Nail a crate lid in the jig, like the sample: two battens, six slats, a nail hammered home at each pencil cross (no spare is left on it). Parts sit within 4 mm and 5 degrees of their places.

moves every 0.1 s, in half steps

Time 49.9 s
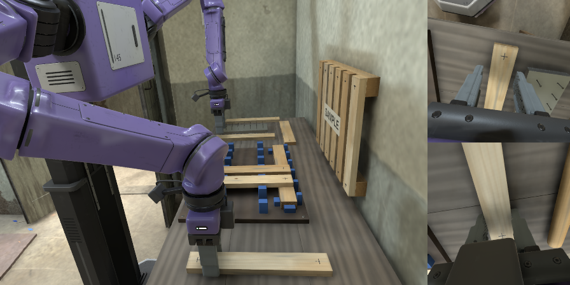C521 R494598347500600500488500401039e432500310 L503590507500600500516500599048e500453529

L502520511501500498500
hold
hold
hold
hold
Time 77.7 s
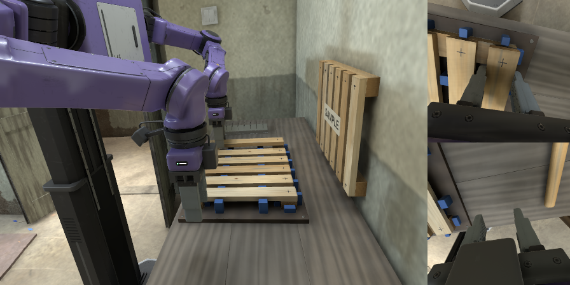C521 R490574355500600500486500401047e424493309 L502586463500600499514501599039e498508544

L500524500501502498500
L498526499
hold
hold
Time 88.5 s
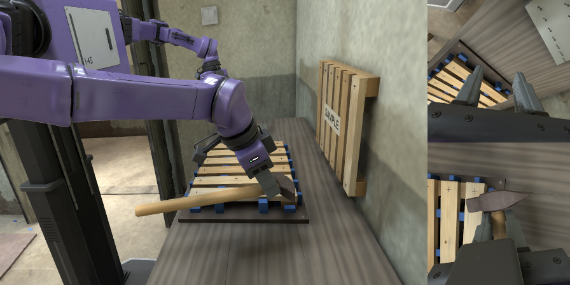C521 R526576373538591517516511402024e435503321 L506563500517595474585500553047e443490576

R467498630502476501500
R465498629501476498500
R464496631501476498500
R465496629501476498500e542516534
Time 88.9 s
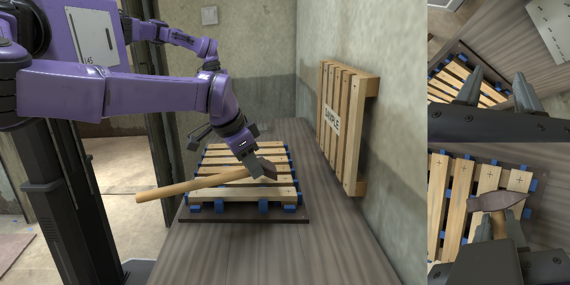C521 R520576394536591522528512405024e441505325 L506563500517595474585500553047e443490576

R465498629500476500500e547520542
R468502626502476501500e546522543
R471520606500480500500e542528545
R478540582500484500500
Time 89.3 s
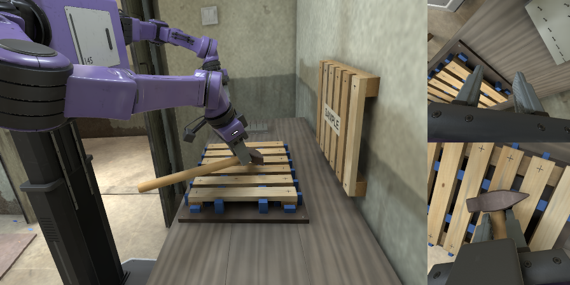C521 R516578413533591526540512409024e448509332 L506563501517595474585500553047e443490576

R485548550
R491542523
R494528508
R497512501
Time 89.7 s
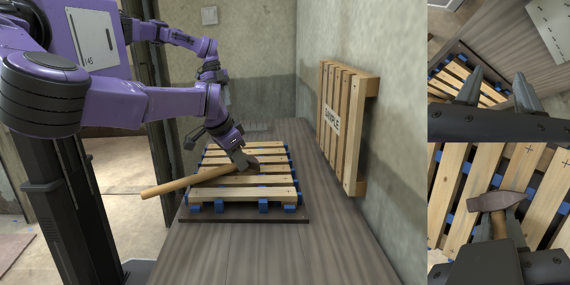C521 R514584417532591527542511410024e450513336 L506563500517595474585500553047e442490576

hold
hold
hold
R500500500500500500514
hold
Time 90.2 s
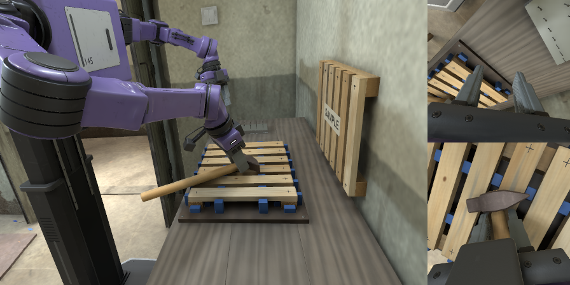C521 R514585417532591527542511410038e450513336 L506563501517595474585500553047e442490576

hold
hold
R500482500
R500448500
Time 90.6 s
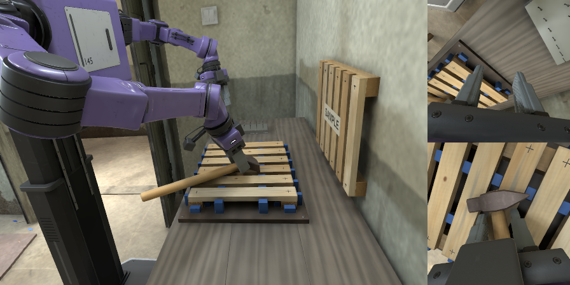C521 R514584417532591527542512410038e450513336 L506563501517595474585500553047e442490576

R494430498508506503510e492474480
R483440496519514508500e478482473
R473464494530522513500e462494464
R468482493536526518500e454500461
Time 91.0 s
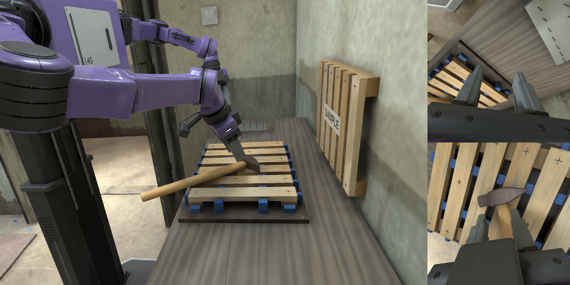C521 R512575417531589533535522409039e448509332 L506563501517595474585500553047e443490576

R467488492538528519500e451502462
R467488492540528520500e450500463
R467486492541528518500e446504466
R467488492541528518500e446498466
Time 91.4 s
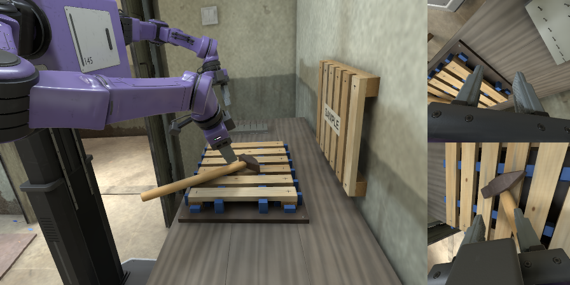C521 R507573415528583548518544412048e440510326 L506563501517595474585500553047e443490576

R468488490541528518500e445502470
R468486490539528517500
R468486490539528517500
R470486491539528517500
